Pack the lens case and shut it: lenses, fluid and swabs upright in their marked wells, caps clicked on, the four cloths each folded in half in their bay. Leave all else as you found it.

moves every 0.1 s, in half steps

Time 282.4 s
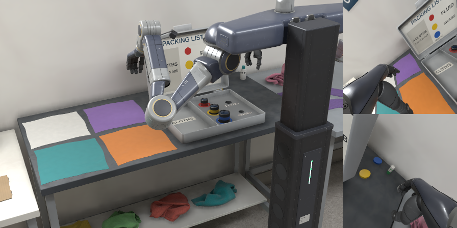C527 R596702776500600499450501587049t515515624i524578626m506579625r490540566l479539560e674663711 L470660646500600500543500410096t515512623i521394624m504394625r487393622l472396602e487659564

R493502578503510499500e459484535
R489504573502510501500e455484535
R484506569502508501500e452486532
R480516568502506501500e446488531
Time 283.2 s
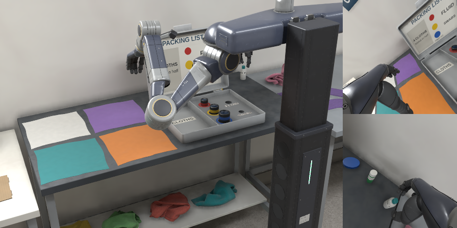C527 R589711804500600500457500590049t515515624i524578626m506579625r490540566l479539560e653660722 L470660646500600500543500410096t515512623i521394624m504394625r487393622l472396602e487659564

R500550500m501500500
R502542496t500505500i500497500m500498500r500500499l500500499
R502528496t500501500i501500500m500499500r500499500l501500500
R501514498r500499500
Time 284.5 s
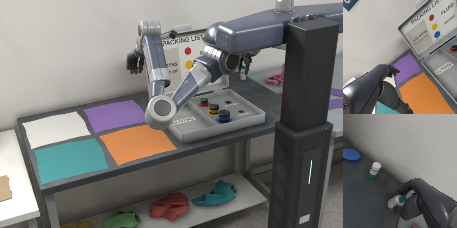C527 R589721805500600501457500590025t515526625i524566626m506565625r490540567l479539560e651664721 L470660646500600500543500410096t515512623i521394624m504394625r487393622l472396602e487659564

Rt501507498i499494498m500497499r500500497l500500498
Rt501512497i499493498m500498498l500500497
Rt501509498i500495499m500498499r500500497
Rt501510498i499494499m500497499r500500497l501500497
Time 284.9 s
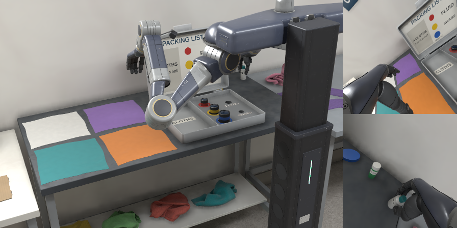C527 R589721805500600500457500590023t515527624i524565626m506564625r490540563l479539557e651664721 L470660646500600500543500410096t515512623i521394624m504394625r487393622l472396602e487659564

Rr500500497
Rr500500497l501501498
Ri499493498r500500497l500500498
hold
Rr500501497l500500498
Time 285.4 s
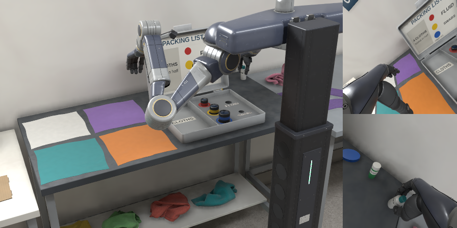C527 R589721805500600500457500590022t515527624i524565626m506564625r490540559l479539554e651664721 L470660646500600500543500410096t515512623i521394624m504394625r487393622l472396602e487659564

R503490499
R503474497
R502462494r499501499l500501499e510480507
R504458491500498500500
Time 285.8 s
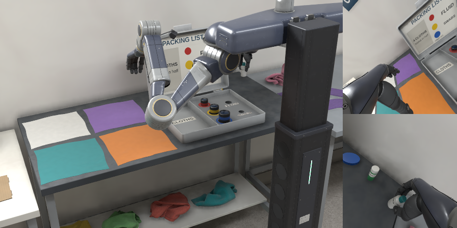C527 R589715804500600501457500590022t515527624i524565626m506564625r490541557l479540552e653662722 L470660646500600500543500410096t515512623i521394624m504394625r487393622l472396602e487659564

R508460482498496499500
R510464467500492500500t502510498r500501499l500501499
R511468453500492500500
R515472439499492502500r500501499l500501499
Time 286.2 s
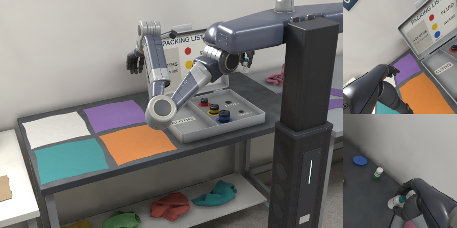C527 R591708796501600501452500588022t515527624i524565626m506564625r490542556l478541551e660661720 L470660646500600500543500410096t515512623i521394624m504394625r487393622l472396602e487659564

R515474428499492502500t502512497i499493498m500496499r500501499e550508474
R515478419498492499500t502513497i499492498e551504472
R513482412498490499500
R512484410498490499500
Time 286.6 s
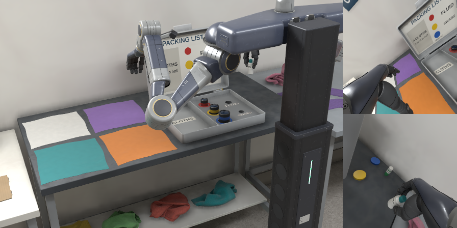C527 R594703778500600501446500584022t515528624i524565626m506564625r490543556l478542551e671664713 L470660646500600500543500410096t515512623i521394624m504394625r487393622l472396602e487659564

R510486411497492501500m500495498
R506488414497492501500e534510466
R501492420498490499500e527506472
R496496427498490499500e518508477
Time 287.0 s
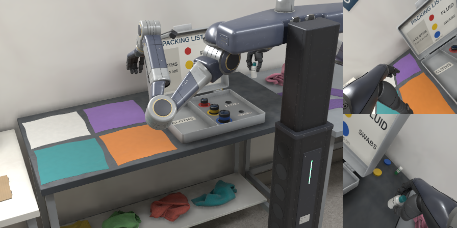C527 R595701760500600500441500581022t515528624i524565626m507564625r490543556l478542551e679667705 L470660646500600500543500410096t515512623i521394624m504394625r487393622l472396602e487659564

R489498434500492500500t502511497m499497499e511510485
R481498442500492500500t502509498i499493498
R472498443497490501500
R464500441498490499500
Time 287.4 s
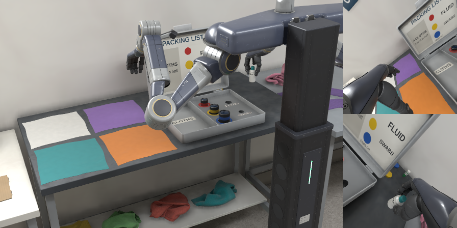C527 R590701747500600500436500577022t515527624i524565626m506564625r490543556l478542551e680669702 L470660646500600500543500410096t515512623i521394624m504394625r487393622l472396602e487659564

R456500440500490500500
R450500440500490500500t501510497e473506519
R448500439500490500500e466504525
R444500442500490500500e459506526
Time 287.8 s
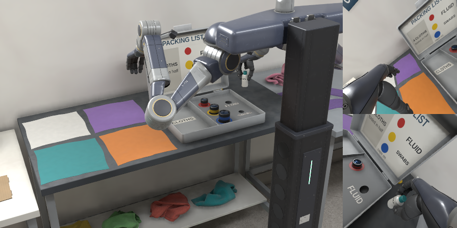C527 R579701733500600500430500571022t515527624i524565626m506564625r490543556l478542551e674671706 L470660646500600500543500410096t515512623i521394624m504394625r487393622l472396602e487659564

R445502446499492502500e452508525
R448502450499492502500t502511498i498492498e452506525
R451506456500490500500
R457514462500492500500
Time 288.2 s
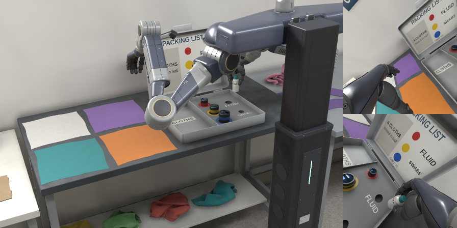C527 R567703723500600500425500566022t515527624i524565626m506564625r490543556l478542551e664672712 L470660646500600500543500410096t515512623i521394624m504394625r487393622l472396602e487659564

R463526469500494500500t502512497
R471536477500496500500
R479538483499496502500m500496499
R486530487t501512497
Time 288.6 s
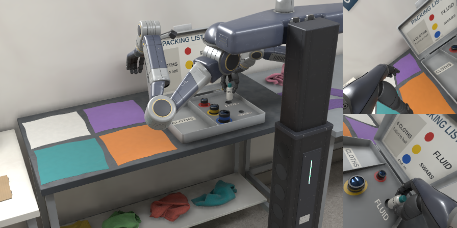C527 R560710718500600499423500564022t515528624i524565626m506564625r490543556l478542551e658676711 L470660646500600500543500410096t515512623i521394624m504394625r487393622l472396602e487659564

R492518492500498500500i499491497
hold
hold
hold
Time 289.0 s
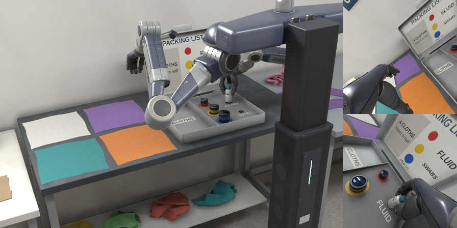C527 R559712718500600500423500563022t515528624i524565626m506564625r490543556l478542551e657677711 L470660646500600500543500410096t515512623i521394624m504394625r487393622l472396602e487659564

hold
hold
R504500500
R504504500
R503506499e502496501
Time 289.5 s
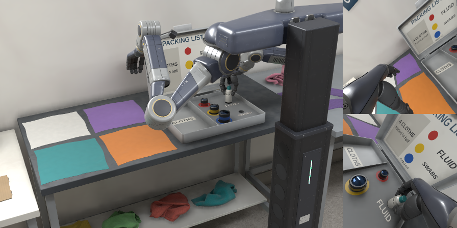C527 R560713718500600499423500563022t515528624i524565626m506564625r490543556l478542551e657678710 L470660646500600500543500410096t515512623i521394624m504394625r487393622l472396602e487659564

R502508501
R502508501
R503508499
R503508499
